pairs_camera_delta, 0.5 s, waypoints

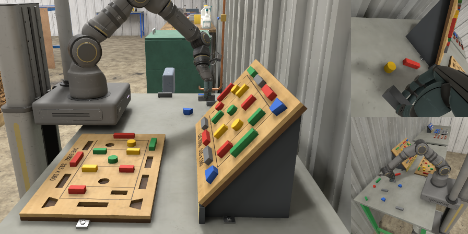R 121 -85 1273, 1 93 36, 8 36 -93, 10, tips 13 28 104, 17 51 105, 3 51 105. Base. Camera 433, -1 -94 -34

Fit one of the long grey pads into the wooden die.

position x=-89 y=+57 z=-177 rotation rx=+1.7 ry=-34.5 rz=-11.3 grip=-10 thumb thumb_x=+1 thumb_y=+15 thumb_z=-5 index index_x=+0 index_y=-9 index_z=-3 middle middle_x=+0 middle_y=-5 middle_z=-2 | base forward=+0 left=+0 turn_left=+0.0
